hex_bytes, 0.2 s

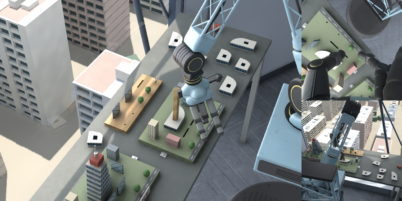R 180 1316 1199, 21 98 2, 28 -4 -96, 35, tips 0 -30 176, 30 123 159, 0 28 179, -30 118 163. Base. Camera 1466, 0 72 69, 100 0 0

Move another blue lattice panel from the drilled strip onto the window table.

7D273A5847E07BB892C498008008008008008008008008008008297E2800800800
